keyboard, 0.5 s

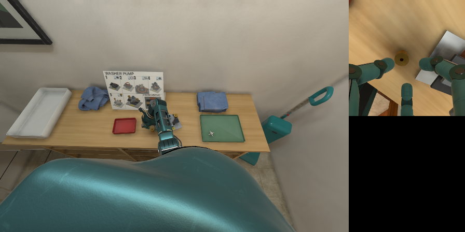R -150 809 384, 0 100 1, 96 0 27, 43, tips 0 -30 152, 26 15 152, -26 15 152. Base. Camera 885, 0 87 50, 100 0 0

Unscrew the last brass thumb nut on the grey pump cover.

> d27 r33 w12 e21
